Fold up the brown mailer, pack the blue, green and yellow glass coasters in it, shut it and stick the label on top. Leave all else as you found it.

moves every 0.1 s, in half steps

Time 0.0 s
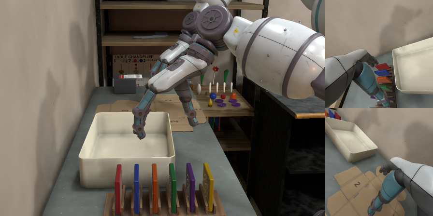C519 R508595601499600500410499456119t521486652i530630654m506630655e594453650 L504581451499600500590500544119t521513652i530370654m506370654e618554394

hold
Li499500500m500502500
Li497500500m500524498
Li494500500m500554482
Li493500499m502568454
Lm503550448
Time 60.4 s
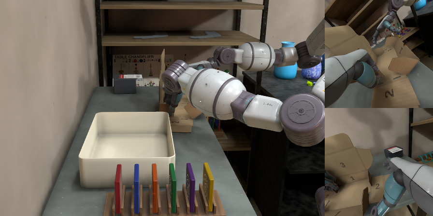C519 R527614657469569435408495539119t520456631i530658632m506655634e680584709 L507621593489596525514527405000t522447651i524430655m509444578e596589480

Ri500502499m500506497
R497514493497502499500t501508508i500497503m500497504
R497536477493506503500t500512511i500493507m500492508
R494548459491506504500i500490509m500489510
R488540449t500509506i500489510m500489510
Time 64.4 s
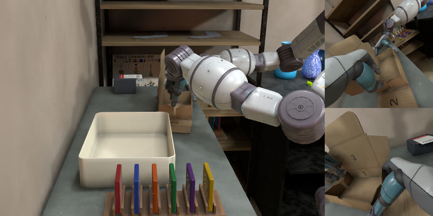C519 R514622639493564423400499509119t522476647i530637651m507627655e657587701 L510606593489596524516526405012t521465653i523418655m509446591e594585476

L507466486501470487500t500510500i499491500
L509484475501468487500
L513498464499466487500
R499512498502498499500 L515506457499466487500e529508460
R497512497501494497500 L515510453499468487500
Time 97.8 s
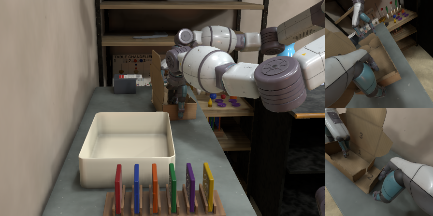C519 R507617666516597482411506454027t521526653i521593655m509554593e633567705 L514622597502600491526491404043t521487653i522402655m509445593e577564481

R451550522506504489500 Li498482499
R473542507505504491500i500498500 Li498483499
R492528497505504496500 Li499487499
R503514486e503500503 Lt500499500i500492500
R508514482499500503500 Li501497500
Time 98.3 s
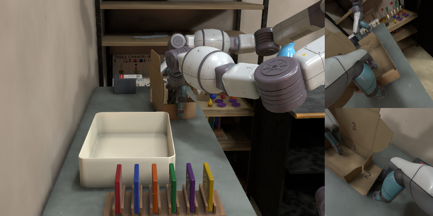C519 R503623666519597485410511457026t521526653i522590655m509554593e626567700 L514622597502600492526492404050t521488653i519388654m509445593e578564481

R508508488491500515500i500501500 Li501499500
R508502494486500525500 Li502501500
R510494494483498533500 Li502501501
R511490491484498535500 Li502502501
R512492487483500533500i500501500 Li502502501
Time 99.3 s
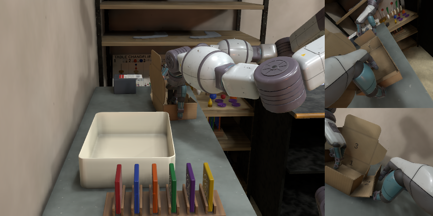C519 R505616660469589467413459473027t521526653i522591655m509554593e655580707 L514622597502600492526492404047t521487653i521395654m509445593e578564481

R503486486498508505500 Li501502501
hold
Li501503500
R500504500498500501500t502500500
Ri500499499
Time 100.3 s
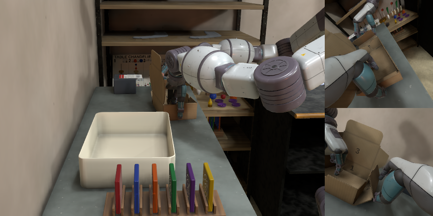C519 R505612654467588466413457474034t521521653i521595654m509554593e655581706 L514622598502600492526492404047t521488653i521396655m509445593e577564481

R499490455502494499500t503496500i500505500 Li501504500
R502492458504490500500t502494500i500507501
R504492457507486501500i500504501
R503494464510480503500
R503496475510472504500t500502500i500499500 Lt500498500
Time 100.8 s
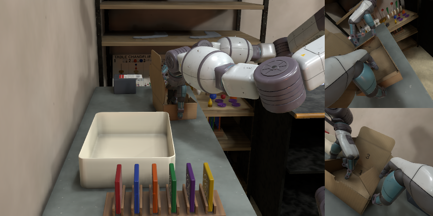C519 R506610643470590468419458460043t522515653i521602655m509554593e651580705 L514622598502600492526492404047t521488653i521396655m509445593e577564481

R503498486510468504500t499505500i500496500
R503500492510466503500 Li501505500
R503506492511466500500t500505500i501495500
R503508492513466499500t501504500i501495500
R503510492515466500500t500504500i500495500 Li502505500
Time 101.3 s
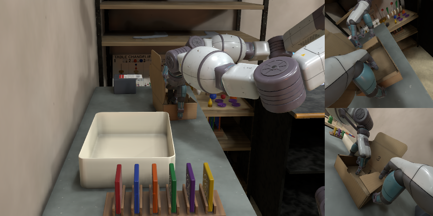C519 R508610641477592469437462432035t521521653i521598655m509554593e644578704 L514622598502600492526492404046t521488653i521396654m509445593e577564481

R501510493515466500500i500495500
R500510494512464497500t500498500i500495500 Li502506500
R498510494508464494500t500499500i500499500
R495508493508462494500t501508499i501491499m500500498 Lt501498500
R494508496510462494500t501519497i502482497m500499496
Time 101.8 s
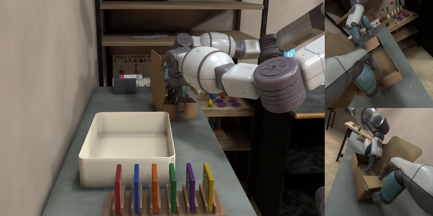C519 R508612639488595473464470411028t521525653i522592654m509554592e631575698 L514622598502600492526492404046t521488653i521396654m509445593e577564481

R496508495508462494500t501515498i502485498 Lt500497500i501507501
R496508495507462497500t501508499i501492499m500500496 Lt500497500
R495510493506462498500t500507499m500500496 L502516495
R495510493506464498500i500498500m500500496
R496508495504478498500i500499500m500500496 Li502507500
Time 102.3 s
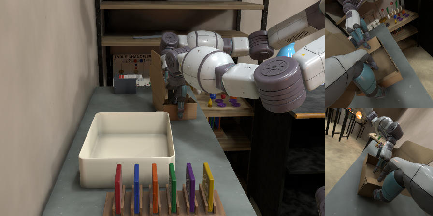C519 R508613639498597475496475403016t522531652i523582653m509553586e616570690 L514622597502600492526492404046t521488653i521397655m509445593e578564481

Rt500504500i500501500m500500496
R497506499t500502501i499503501
Rt500500501i499503501m500501498
Ri499503501m500501501
R494506496499496498500i500500499m500500501
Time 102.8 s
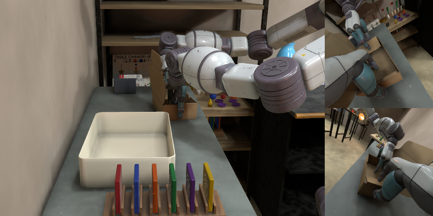C519 R508614639499597476498476403019t522530653i523585654m509554583e615570689 L514622597502600492526492404046t521488653i521397655m509445593e578564481

R490508497497488499500t500501499i500498499 Lt500496499
R488508498496484500500m500499500
R488508498496482500500t499500500i499504501m500500503
R487510499495482498500t500506499i500499500m500501508 Lt500496500
R486514503490484497500m500501506
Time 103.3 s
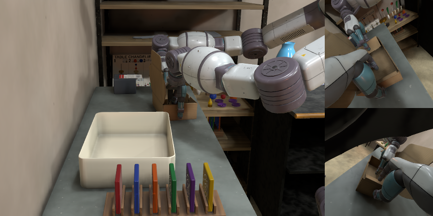C519 R506615639504595470514470406019t522531653i523586654m509554588e606567682 L514622597502600493526492404046t521488653i521397655m509445593e578564481

R490518506490490497500i500496500m500501502
R495520509495496498500t499503500
R497522508m500500498
R499526507t500502500i501496499
R500530504i501496499e500500500 Li502508500
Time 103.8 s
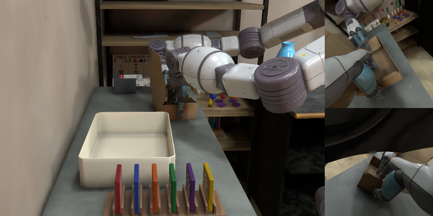C519 R506618640506594466517466408015t521534652i523583654m509555586e602566677 L514622597502600493526492404046t521487653i521397655m509445593e578564481

R500540504t501503500 Lt501496500
R500542504506502500500t500504500i500498500 Lt502497501
R501542502515502500500
R501542502522502500500m500498503
R501542502523502499500 Li501505500
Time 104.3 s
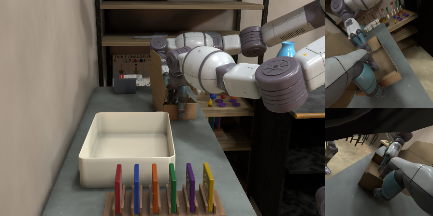C519 R506619639502598478518478404013t522536653i523583654m509556582e603565679 L515622597502600492526492404043t522486654i522399654m509445593e578564481

R500542500523502499500t500504499i500496499 Lt502499500i501504501
R501542502522502500500t500505499i500495499m500498505
R502540504514502498500t501506499m500499505 Lt502499500i501503501
Ri500496500 Lt502499500i501502500
R500538506t501507498i501495499m500499505
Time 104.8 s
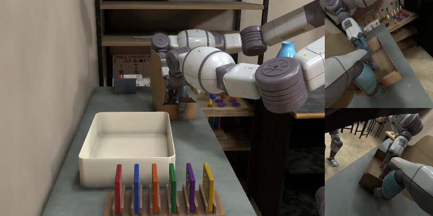C519 R506620639500600492518492402010t522538652i523579654m509556578e605564682 L515622597502600493526492404043t524486654i522400655m509445593e578564481

R500536506500502496500t501508498i501494499m500499505 Lt502500500i501501500
Rt501510498i501493499m500499504 Li500501500
R500536506t501511498i501493499 Li500500501
R500530506t501512497i501492498
R499518509t501513497i501492498m500498505 Lt500500499i500499500
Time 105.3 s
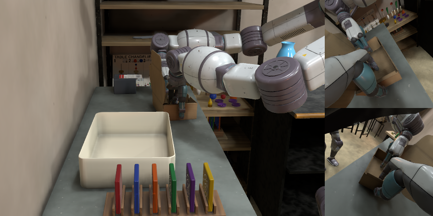C519 R506620639500600493519493402008t522538652i524577654m509557578e605564682 L515622597502600492526492404044t525487654i522400655m509445593e578564481

R499510509496502495500t501514496i501491497
R499504509490502496500t502515496i502488497 Li500498500
R498504512482502494500t502517495i502487496 Lt499501500i500497500
R498506512475502493500t502517495i502487496
R497510510471502492500t502518495i503485495 Lt498500500i499497500
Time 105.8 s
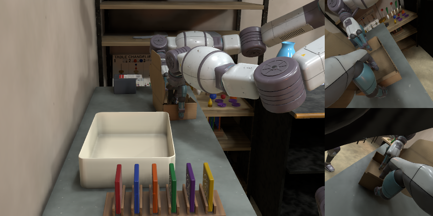C519 R506619640503598479518479404005t521540652i524576654m509556582e604565681 L514622597502600492526492404045t524488653i522399654m509445593e577564481

R497512510471502492500i503484495 Lt497500500i499496500
R499514507478502494500t502520494i503484495m500499500
Rt502521493i502483494 Li499496500
R499514503497502497500t502522493i502482494
Rt502523493i502481493m500499499 Li499495500
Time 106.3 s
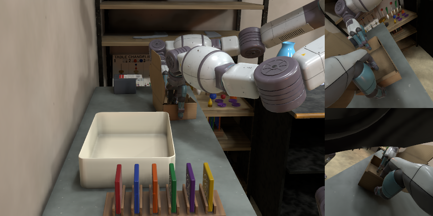C519 R506619641505594467517467407004t521541653i524575654m509556582e602565677 L514622597502600492526491404045t522488653i522398654m509445593e577564481

Rt503523492
Rt503524492i504480492
Rt503525491i504479491m500499499
R500510500 Li499495501
R500504500t503526490i503477491m500500498 L497512499
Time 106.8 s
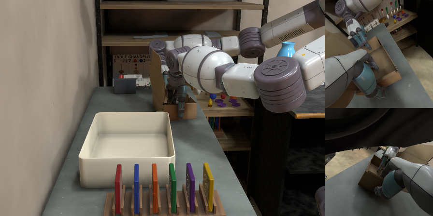C519 R506619641505594467517467407003t521542653i524574654m509556581e602566677 L514622597502600492526491404045t521488653i522399655m509445593e577564481

R500498500498502496500 L497510497496500500500i498494500
R503496501499506498500t504528489i504476490 L492510497496504500500i498493500
R506496500497512499500 L488510496496510500500
R515498500497520499500e546520539 L486510497496518500500
R520502501497524499500 L481512497496522500500
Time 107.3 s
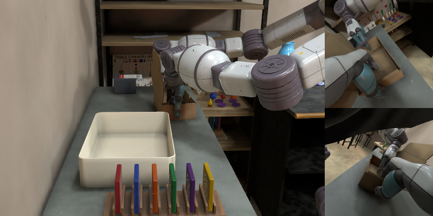C519 R508618641503595467507467406003t520543652i524575654m509556579e608568682 L512622597501600491515491402047t521488653i521395655m509445593e576563483

R520500502497524499500 L482512499497522499500
R515500500497520499500 L485514500497518499500e489490522
L490516497i499498499
R501500497496504500500t505523492i504479492m500500499 L497520497
Rt505520493i503481493 Li500499499
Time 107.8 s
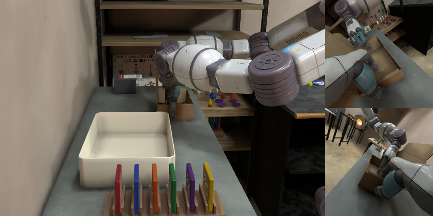C519 R510618641499594467497467406003t520542652i524574654m509556579e617572689 L509622597500600492505492400047t521488653i521395654m509445593e575561486

Rt505523492i504479492 Lt500499500i500499500
Rt505526490i504476490
Li500500501
R499504498500498500500t505524492i503479492
R500518496500496500500t505520493i503483493
R500526494502494499500t505517495i503485495
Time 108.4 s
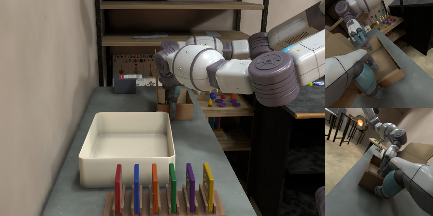C519 R510619641499594467499467406003t521543652i524574654m509557578e617572688 L509622597500600492505492400047t521488653i521395655m509445593e575562486

R499526492510496498500t504515496i502487496 Lt500498501i500501500
R500528489518498497500t504513496i502489496
R500530489523498497500t501513496
R500530489523500497500t501512497i501491497
R500530489523500497500i501493498 L497516497t501498500i502502501
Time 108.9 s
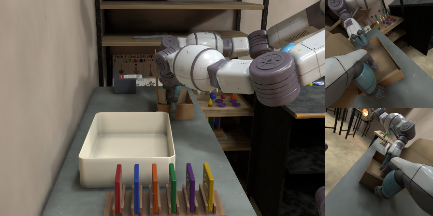C519 R510620641498599484499484401000t521544652i525570652m509557575e616570689 L510622597500600492506492400047t521488654i520396654m509445593e575562486

R500532489520500496500t502510497
R500530489514500497500
R499528492505498496500i501497499 Li502503500
Rt502510497 Lt501498499
hold
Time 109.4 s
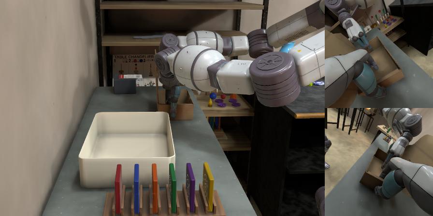C519 R510620641499600491500491400000t521543652i525569652m509556575e615569690 L510622597500600492506492400046t522487653i521395654m509445593e575562486

R500520494t502515495i501493497m500499504
R500508494t504524491i503484493 Li502504501
R500496494498500496500t504525490i503483492 Lt500498500
R498490496493500499500t504527490i503482492m500500502
R497486499487500499500
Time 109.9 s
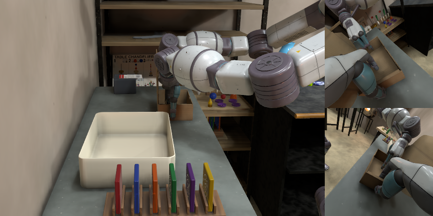C519 R510619641499599488500488401000t521544652i526568652m509556578e615569690 L509622597500600493506493400047t522489653i522398655m509445593e575562485

R499488503478500498500e501500497 Lt499496500
R498494505473500498500i502481492 Lt499495500
R498500505471500499500 Li500502500
R497504503474500500500i503480491 Lt499494500
R498502501485500500500
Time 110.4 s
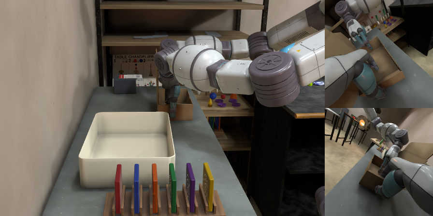C519 R510619641500594467500467406000t521545652i525569653m509556579e616571688 L509622597500600493506493400047t522489653i522398655m509445593e575562485

Lt499493500i500501500
hold
Lt499492500
R498502496501500497500t503522492i503482492
R501516491510502498500t503519494i503486494 Lt499492500
R500526485517502499500t503516495i502488495 Li500502501
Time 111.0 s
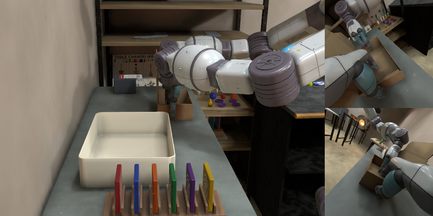C519 R511620641500595470499470405000t520545652i525569653m509556578e616572688 L509622596500600492506492400047t521488653i522397654m509445593e575561486

R501522487522500500500t503514496i502490496
R501524487523500497500i501492497
R501526487524500496500t503513496i501493497 Lt500492500
R502528488523500497500i501494498 Lt501492500i501501500
R501530491518498497500t503513496i501495498
